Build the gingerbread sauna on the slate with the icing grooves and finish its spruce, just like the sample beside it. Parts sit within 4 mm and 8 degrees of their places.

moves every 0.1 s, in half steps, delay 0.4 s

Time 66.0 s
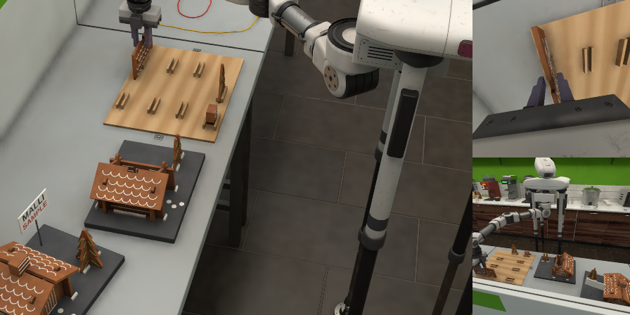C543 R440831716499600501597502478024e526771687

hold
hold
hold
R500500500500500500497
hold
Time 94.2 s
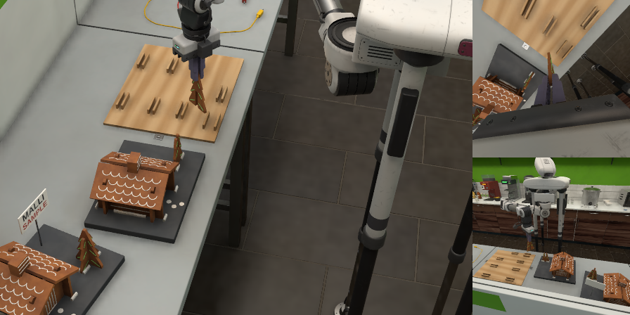C543 R482799636500600500576500565006e553749695

R477480437500462500500
R479484438500460500500
R480492443500464500500
R483500450500470500500
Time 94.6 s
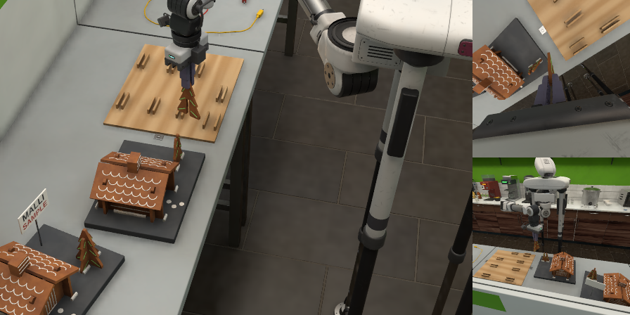C543 R477795623500600500554500584006e539748690

R487508465498478499500
R493514481498488499500
R497514493499496502500
R500508500
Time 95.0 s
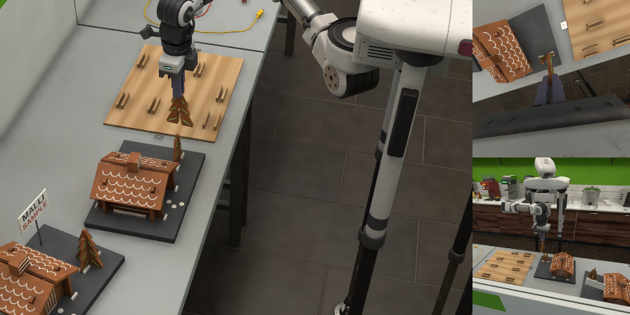C543 R472792610500600500530500595006e526747683

R500504500500500500500
hold
hold
hold
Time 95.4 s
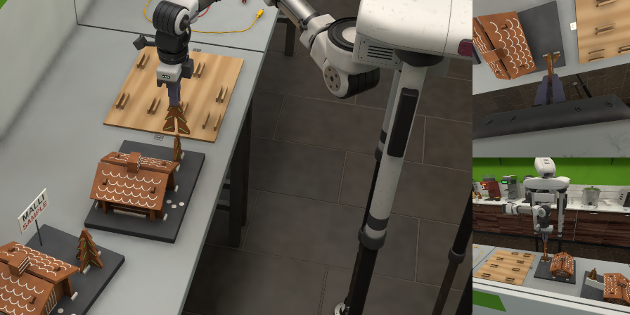C543 R471795607500600500522500598006e522749680

R501510503502500501500
R501522503
R502534501
R502542501
R500546500
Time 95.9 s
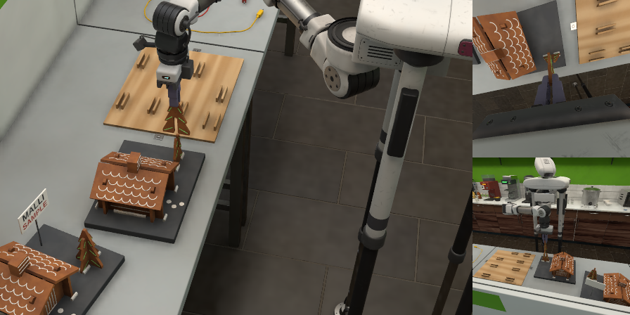C543 R471795607500600500522500598006e522749680

R500544500
R500536500
R500528500
R500524500
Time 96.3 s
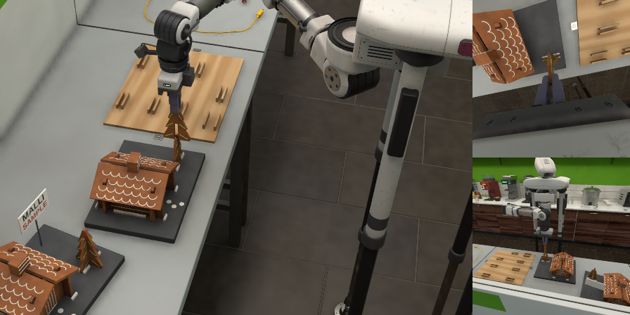C543 R471802607500600501522499598006e521752681

R500522500
R500528500
R500534500
R500534500
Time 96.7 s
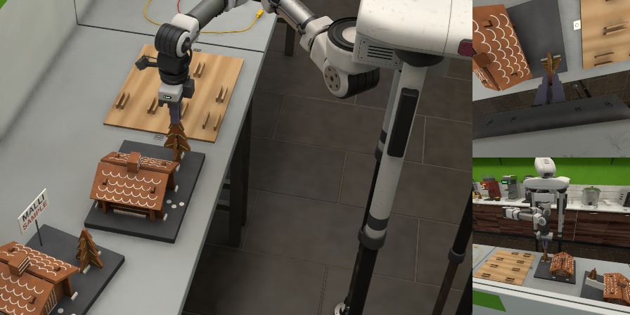C543 R471810607500600500522500598006e521756682

R500532500
R500524500
R500516500
R500508500
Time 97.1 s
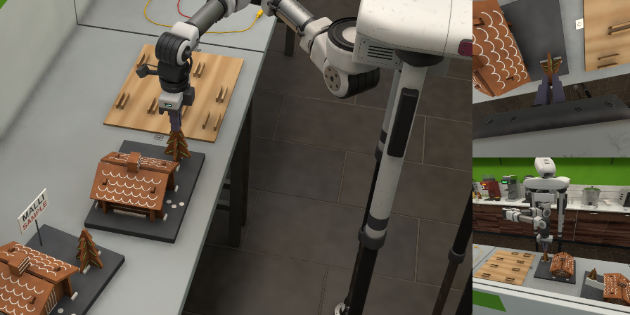C543 R471817607500600500522500598006e521760682

hold
hold
R500502500500500500518
hold
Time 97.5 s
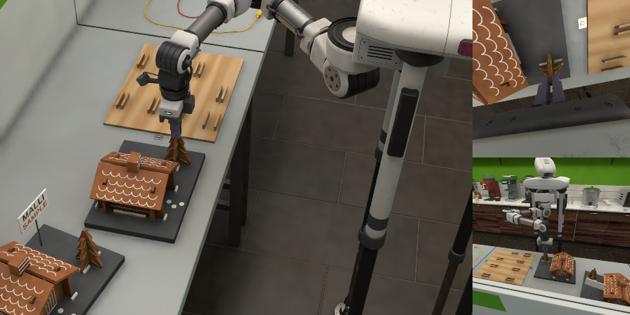C543 R471821607500600501522500598006e520761682

hold
hold
hold
hold
hold
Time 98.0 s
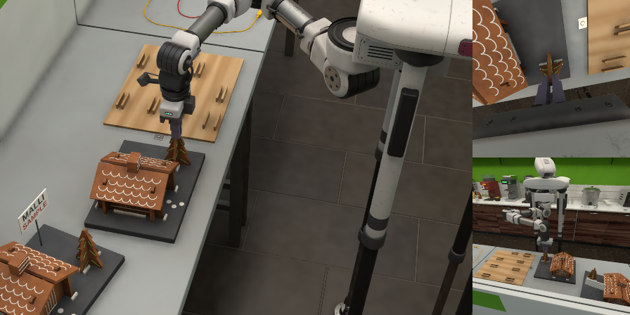C543 R471821607499600501522500598006e520761682

hold
hold
hold
hold
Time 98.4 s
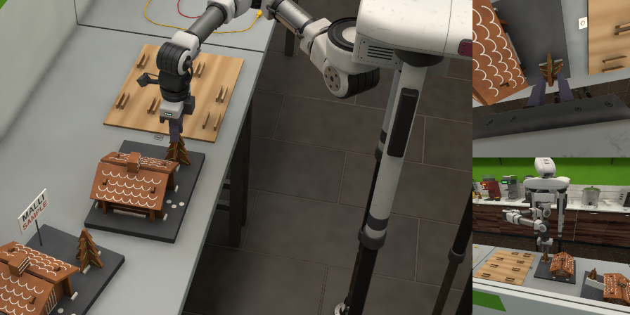C543 R471821607499600501522500598024e520761682

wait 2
R500486500
R500468500500500500540
R500448500500500500540
R499434502500500500540
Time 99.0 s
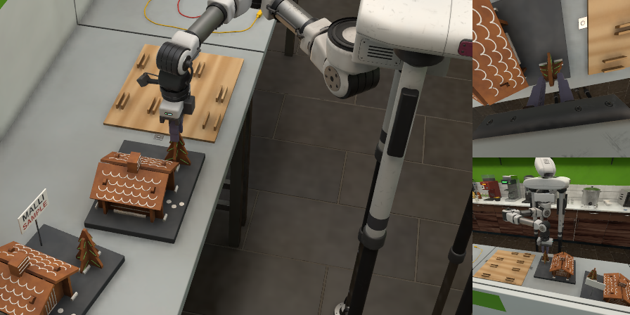C543 R471821607499600501522500598024e520761682

R499418502500500500540
R500412500500500500540
R500430500500498500540
R498456499500498500540
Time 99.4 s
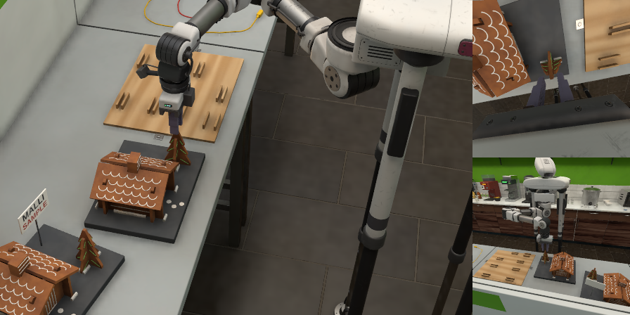C543 R471811607499600501522500598033e521756682

R498480499500500500540
R500492500500502500540
R500500500500500500530
hold
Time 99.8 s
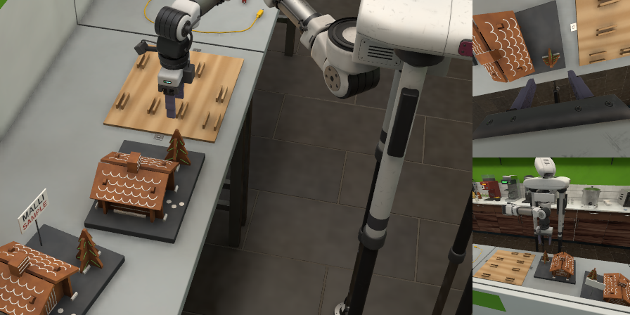C543 R471797607499600500521500598064e522750681

hold
hold
hold
hold
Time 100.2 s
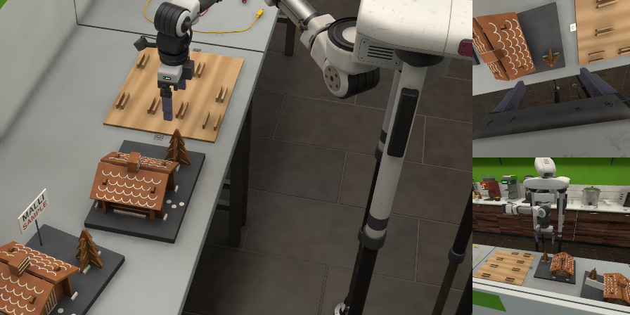C543 R471796607499600500521500598110e522749681

hold
hold
hold
hold
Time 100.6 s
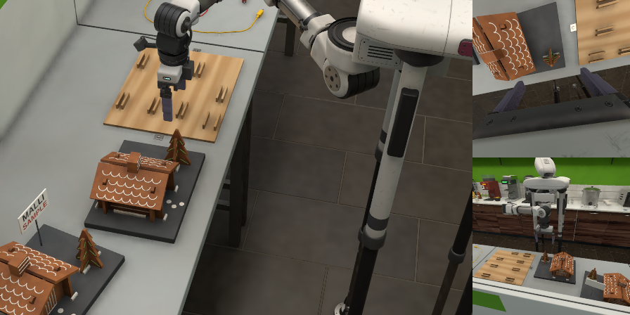C543 R471796607499600500521500598110e522749681

hold
hold
hold
hold
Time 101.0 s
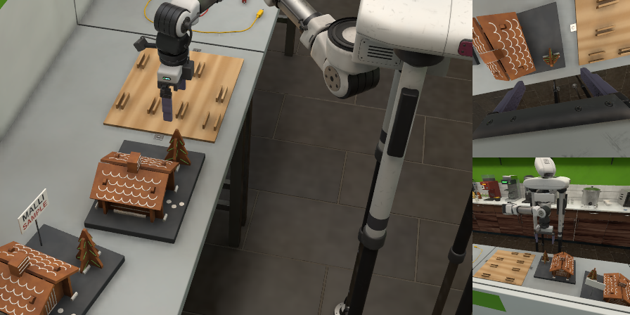C543 R471796607499600500521500598110e522749681

done
